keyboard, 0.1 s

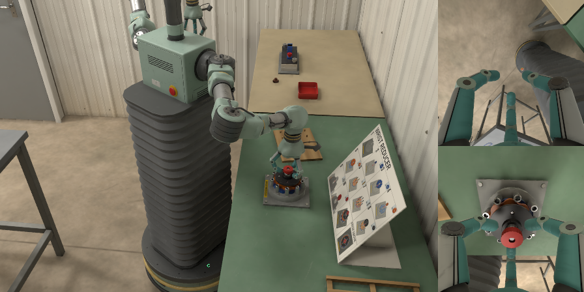R 225 1006 1213, -1 100 -1, -60 -1 -80, 50, tips 0 -32 133, 29 16 133, -30 18 136. L -145 769 1980, 0 100 0, 87 0 -50, 45, tips 0 31 147, 27 -15 147, -27 -15 147. Base. Camera 1965, -2 59 81, 100 4 0

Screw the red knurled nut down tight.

R> a1 r6 w1 L> x1
